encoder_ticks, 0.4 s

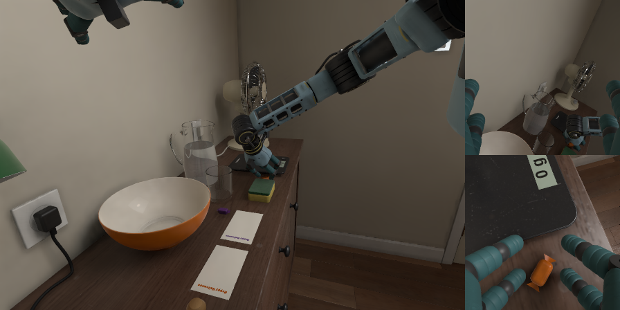R joints 46 60 -75 74 -135 83 41, 418 -544 834, -17 -56 -81, -96 29 0, 34, tips 19 -25 131, 19 25 131, -19 25 131, -19 -25 131. L joints 64 42 -59 121 54 -27 132, 501 -55 1270, 49 -87 -7, -82 -48 31, 112, tips 19 66 131, 19 -66 131, -19 -66 131, -19 66 131. Torso joints 782. Camera 251 245 1193, 32 -88 -34, -94 -33 -4
2571,2730,1198,2886,511,2998,2511,34,19,-25,131,19,25,131,-19,25,131,-19,-25,131,2774,2526,1376,3425,2662,1744,3548,112,19,66,131,19,-66,131,-19,-66,131,-19,66,131,782

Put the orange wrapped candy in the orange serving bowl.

2565,2725,1196,2873,508,2983,2510,9,19,-11,129,19,8,128,-19,7,128,-19,-7,128,2774,2526,1376,3425,2663,1745,3547,112,19,66,131,19,-66,131,-19,-66,131,-19,66,131,782
